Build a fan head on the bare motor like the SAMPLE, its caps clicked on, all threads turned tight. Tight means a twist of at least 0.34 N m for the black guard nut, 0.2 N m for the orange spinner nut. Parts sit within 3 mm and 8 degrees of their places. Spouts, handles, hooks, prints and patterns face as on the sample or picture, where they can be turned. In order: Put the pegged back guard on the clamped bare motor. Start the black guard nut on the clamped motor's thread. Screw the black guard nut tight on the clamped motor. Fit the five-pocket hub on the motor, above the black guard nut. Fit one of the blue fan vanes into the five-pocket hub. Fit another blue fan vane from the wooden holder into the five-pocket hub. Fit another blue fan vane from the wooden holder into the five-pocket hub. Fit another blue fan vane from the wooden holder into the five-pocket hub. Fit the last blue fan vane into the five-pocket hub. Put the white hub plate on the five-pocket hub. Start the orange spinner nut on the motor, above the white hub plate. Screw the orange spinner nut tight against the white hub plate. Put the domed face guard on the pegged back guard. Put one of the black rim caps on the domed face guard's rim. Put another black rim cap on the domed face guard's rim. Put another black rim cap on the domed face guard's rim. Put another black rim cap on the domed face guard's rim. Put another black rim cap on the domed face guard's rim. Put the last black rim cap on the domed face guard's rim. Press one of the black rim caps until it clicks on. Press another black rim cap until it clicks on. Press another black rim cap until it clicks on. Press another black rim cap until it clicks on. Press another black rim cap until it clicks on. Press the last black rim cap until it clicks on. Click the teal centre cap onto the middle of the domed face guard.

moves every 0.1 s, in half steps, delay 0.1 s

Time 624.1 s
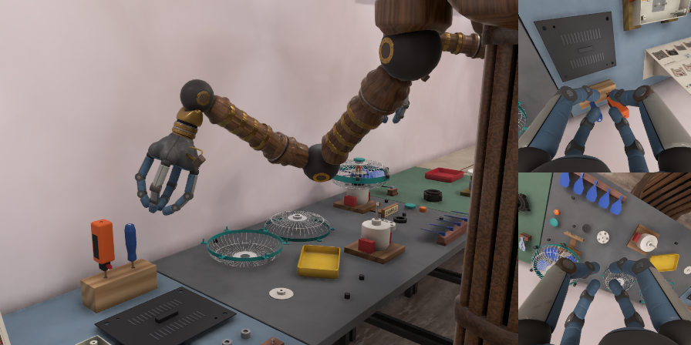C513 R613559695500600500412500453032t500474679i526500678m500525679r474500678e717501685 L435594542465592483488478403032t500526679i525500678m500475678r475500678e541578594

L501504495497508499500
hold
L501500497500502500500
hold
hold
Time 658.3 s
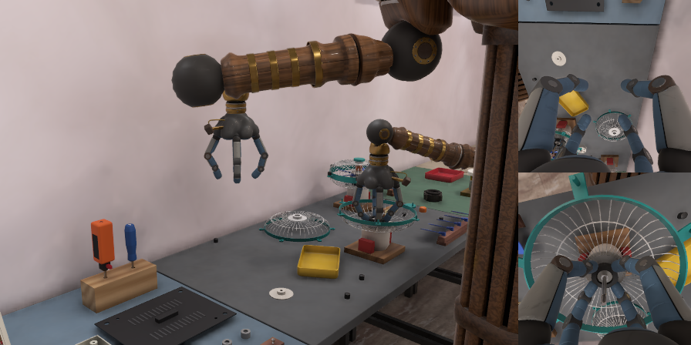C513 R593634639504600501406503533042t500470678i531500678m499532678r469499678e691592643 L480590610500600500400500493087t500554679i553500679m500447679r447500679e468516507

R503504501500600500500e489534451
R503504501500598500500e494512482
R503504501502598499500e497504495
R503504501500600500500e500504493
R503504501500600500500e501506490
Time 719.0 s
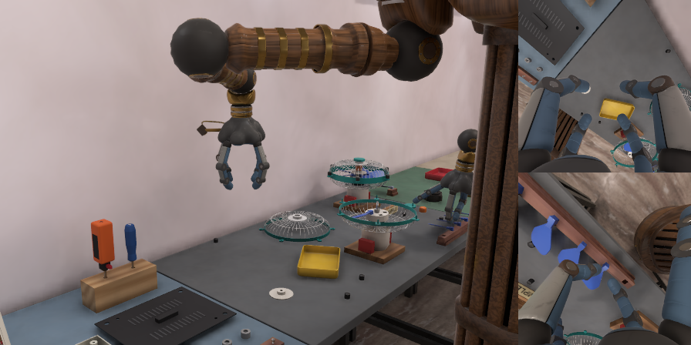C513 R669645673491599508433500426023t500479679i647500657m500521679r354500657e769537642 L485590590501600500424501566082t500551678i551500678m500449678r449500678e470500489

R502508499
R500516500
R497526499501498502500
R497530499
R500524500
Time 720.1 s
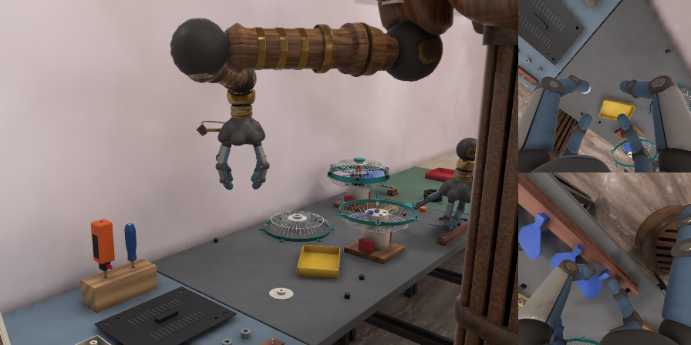C513 R668653673491599508434500425022t500479679i647500657m500521679r354500657e767542642 L485590590501600500424501566082t500551678i551500678m500449678r449500678e470500489

Rt500504500m500495500
Rt500504500m500495500
Rt500504500m500495500
Rt500504500m500495500
Rt500504500m500495500
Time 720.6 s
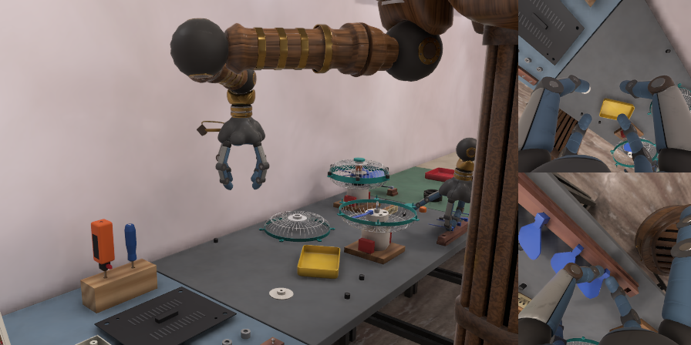C513 R668653673491599508434500425009t500485679i647500657m500514679r354500657e767542642 L485590590501600500424501566082t500551678i551500678m500449678r449500678e470500489

Rt500502499i499500501m500497498r501500501
Rt500506496i496500504m500492494r505500504
Rt500509494i493500506m500486491r507500506
Ri491500507r508500506
R501492497t500509495i490500508r508500506
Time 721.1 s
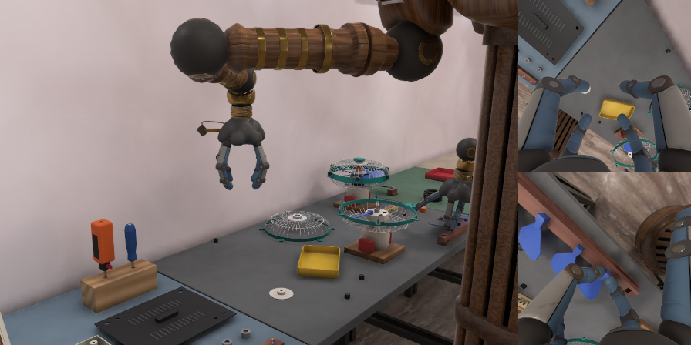C513 R668653673491599508434500425006t500487678i638500665m500513678r360500663e767542642 L485590590501600500424501566082t500551678i551500678m500449678r449500678e470500489

R501482497i493500505r508500506
R502470499r508500505
R501458497i498500501r508500505
R495434491i496500502r508500505
R484414484i495500503r508500505
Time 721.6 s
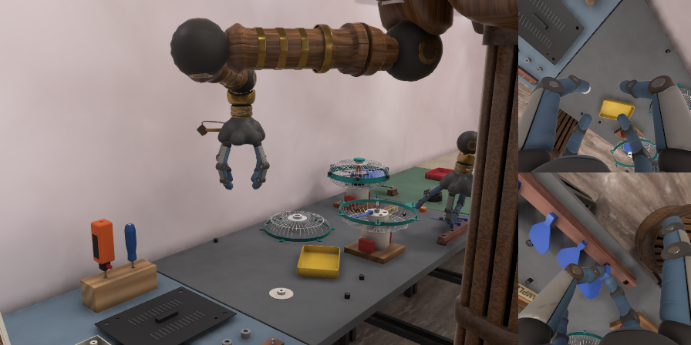C513 R668645673491599508433500425006t500487678i630500670m500513678r371500670e768538643 L485590590501600500424501566082t500551678i551500678m500449678r449500678e470500489

R452414473500498500500i494500503r509500505
R419424462i494500503r508500504
R401434458501498502500
R396440457501496502500i495500502r504500502
R395442455499496503500i495500502
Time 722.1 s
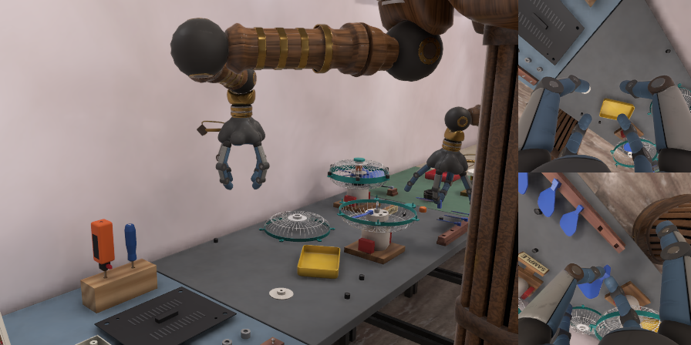C513 R647622663490599509435500424006t500487678i621500675m500513678r383500676e757535657 L485590590501600500424501566082t500551678i551500678m500449678r449500678e470500489

R395440455i495500502
R397442454501498502500
R398442456502496503500
R398442456
R398442456499496503500
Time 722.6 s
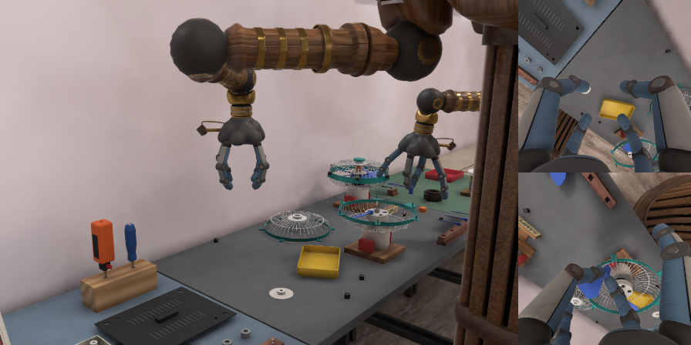C513 R618606652488599509437499423006t500487678i616500677m500513678r384500677e726540675 L485590590501600500424501566082t500551678i551500678m500449678r449500678e470500489

R398442456
R400450459502498503500
R412496468502498503500
R427544478
R453582495499498503500
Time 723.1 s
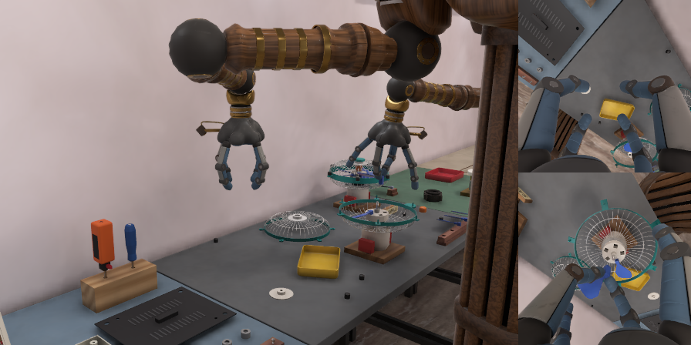C513 R593600643487599509438499421006t500487678i616500677m500513678r384500677e698540682 L485590590501600500424501566082t500551678i551500678m500449678r449500678e470500489

R478596506
R495580508
R500552507
R502524503
R503508501
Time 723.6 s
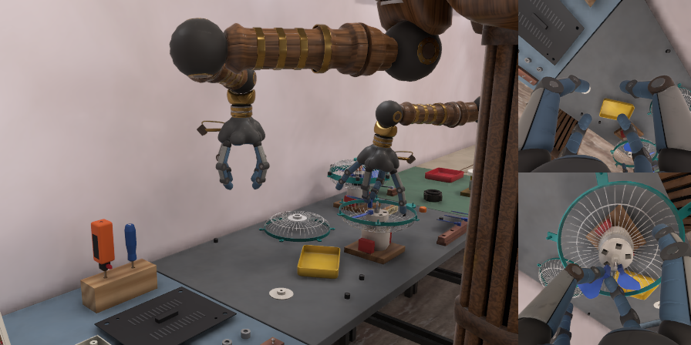C513 R588619644486599509439498421006t500487678i616500677m500513678r384500677e693550679 L485590590501600500425501566082t500551678i551500678m500449678r449500678e471500489

hold
hold
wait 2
R504498500
R506498499
hold
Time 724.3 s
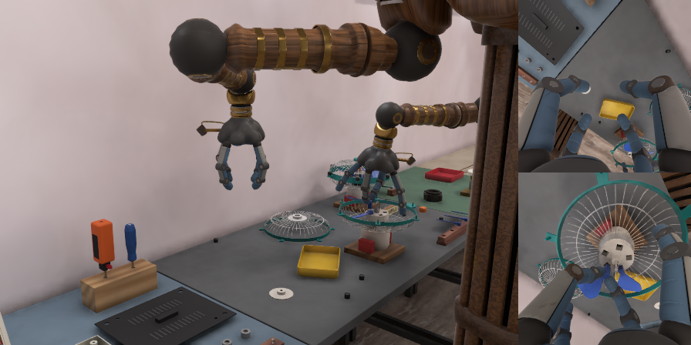C513 R588619644486599509439498421006t500487678i616500677m500513678r384500677e694551678 L485590590501600500424501566082t500551678i551500678m500449678r449500678e471500489

hold
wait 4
R502504499503502501500
R500510500
R502514499503502501500
R502514499
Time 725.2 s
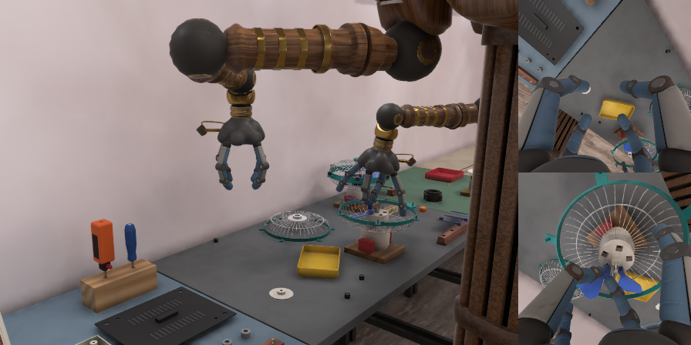C513 R588620644486598510438499421006t500487678i616500677m500513678r384500677e693551678 L485590590501600500424501566082t500551678i551500678m500449678r449500678e471500489

hold
hold
hold
R504504500
R504510500500498500500
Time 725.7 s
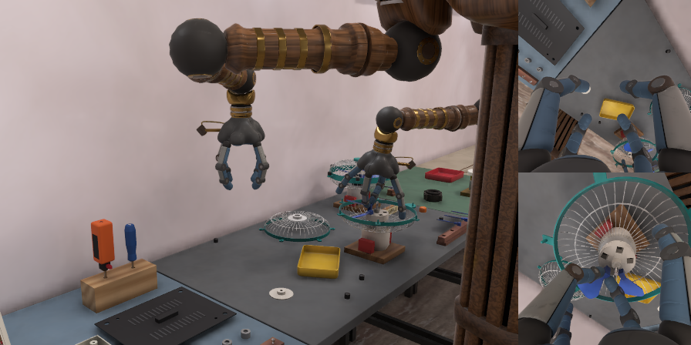C513 R588622644486598511438500422006t500487678i616500677m500513678r384500677e694552677 L485590590501600500424501566082t500551678i551500678m500449678r449500678e471500489

R502512499
R502510499500498500500
hold
hold
hold
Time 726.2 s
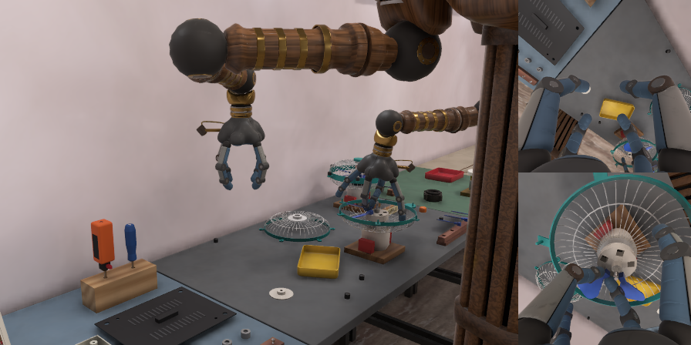C513 R588625644486598511439500421006t500487678i616500677m500513678r384500677e694553677 L485590590501600500424501566082t500551678i551500678m500449678r449500678e471500489

hold
hold
hold
Rt500506497m500492496
Rt500501499m500499499
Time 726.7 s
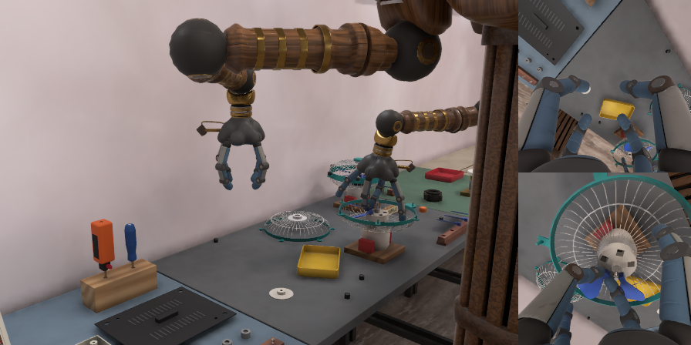C513 R588625644486598511439500421007t500487678i616500677m500513678r384500677e694553677 L485590590501600500424501566082t500551678i551500678m500449678r449500678e471500489

Rt500499500m500501500
Rt500498500m500501500
Rt500498500m500502500
Rt500498500m500502500
Rt500495500i510500495m500506500r490500495
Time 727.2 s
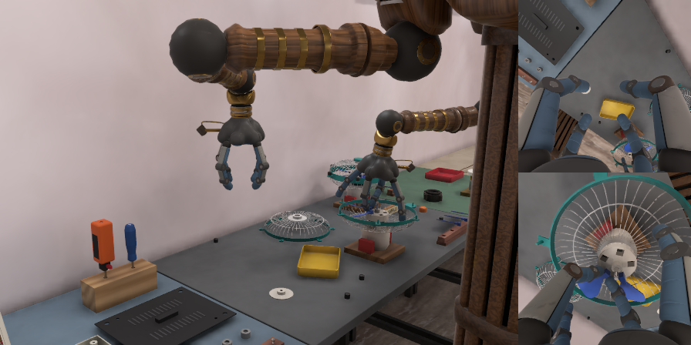C513 R588625644486598511439500421012t500484678i616500677m500515678r384500677e694553677 L485590590501600500424501566082t500551678i551500678m500449678r449500678e471500489

Rt500495500i519500489r483500491
Ri520500488r483500490
R502500499i518500488r484500489
R503496498i511500492m500501500r486500489
R505486497i507500494r489500491
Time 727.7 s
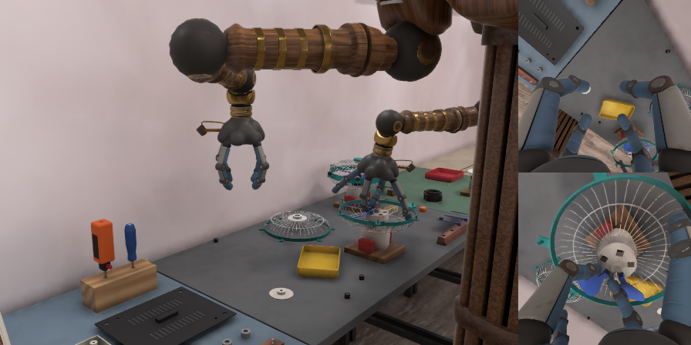C513 R588625644486598511439500421022t500479678i639500664m500521679r363500665e694553677 L485590590501600500424501566082t500551678i551500678m500449678r449500678e471500489

R507474496i505500496e501484509
R509458495i507500494
R517444493r498500499
R528430497
R550430510i501500499
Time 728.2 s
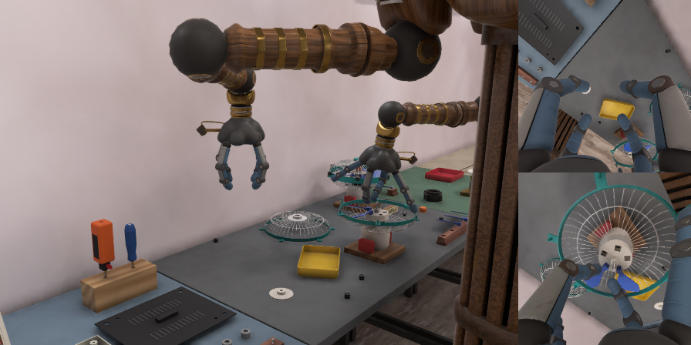C513 R589616643486598511439500421023t500479678i645500658m500521678r354500658e694549679 L485590590501600500424501566082t500551678i551500678m500449678r449500678e471500489

R581454524
R602486540497502499500
R610514545496504498500
R607532548e623480465
R603542549499502498500
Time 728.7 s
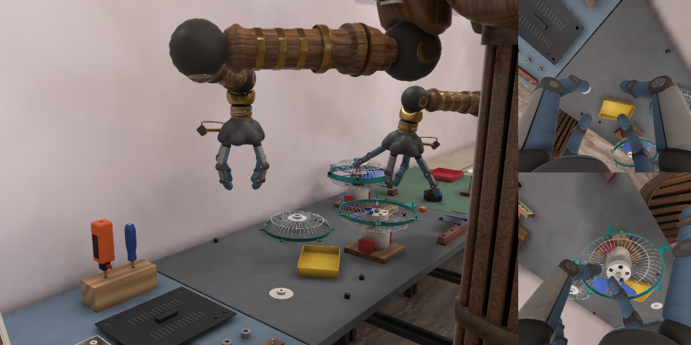C513 R611608650486599510438499422023t500479678i646500657m500521678r354500657e719542676 L485590590501600500424501566082t500551678i551500678m500449678r449500678e471500489

R598544549498502497500
R598544549500504496500
R601546550
R603546549499502498500
R602544547499504498500
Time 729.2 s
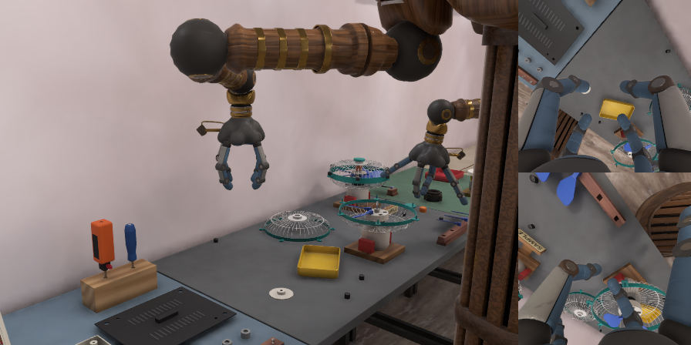C513 R638620664488599509436500423023t500479678i646500657m500521678r354500658e750537662 L485590590501600500424501566082t500551678i551500678m500449678r449500678e471500489

R600544548
R598546549499502498500
R597548547498502497500
R595548547
R585550543501504497500
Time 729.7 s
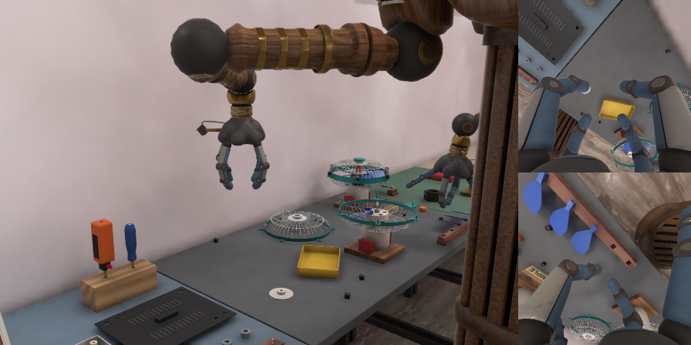C513 R665633677490599508434499424023t500479678i646500657m500521678r354500658e768531647 L485590590501600500424501566082t500551678i551500678m500449678r449500678e471500489

R569548534
R543540521
R520526511
R506510503
hold
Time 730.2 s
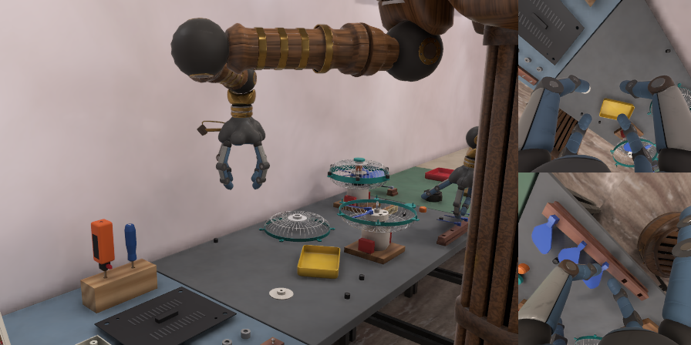C513 R681645685491599508433500426023t500479678i646500657m500521678r354500658e773531640 L485590590501600500424501566082t500551678i551500678m500449678r449500678e470500489

hold
hold
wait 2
R499500498
hold
R499498498
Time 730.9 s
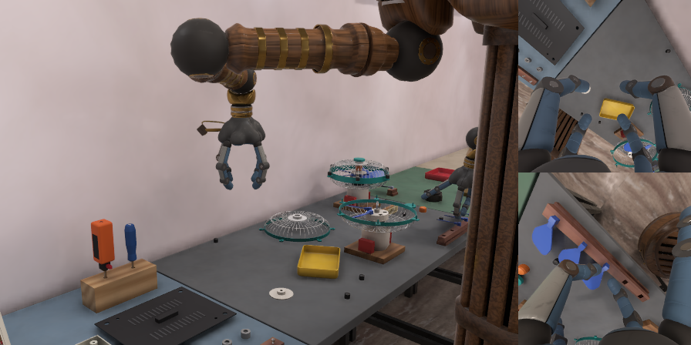C513 R680645685491599508433500426023t500479678i646500657m500521678r354500658e773531640 L485590590501600500424501566082t500551678i551500678m500449678r449500678e470500489

R499498498
hold
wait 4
R501508497
R501516497
R500524500
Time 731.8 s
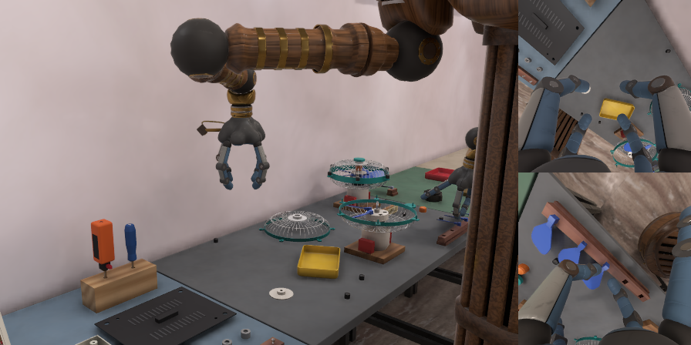C513 R680647685491599508433500426023t500479678i646500657m500521678r354500658e772532640 L485590590501600500424501566082t500551678i551500678m500449678r449500678e470500489

R498530501
R498526501
R500516500
hold
hold
